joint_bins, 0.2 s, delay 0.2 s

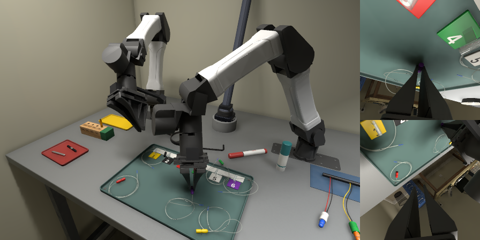R joints 16 -19 130 23 72 29, 352 -144 129, 57 48 -67, -8 84 53, 13. L joints 45 31 90 53 118 73, 384 41 14, 41 26 -87, -50 87 3, 8. Camera 751 217 422, -77 -44 -46, -49 87 -1

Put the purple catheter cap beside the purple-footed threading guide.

128 128 128 128 128 128 45 127 128 128 126 128 128 10
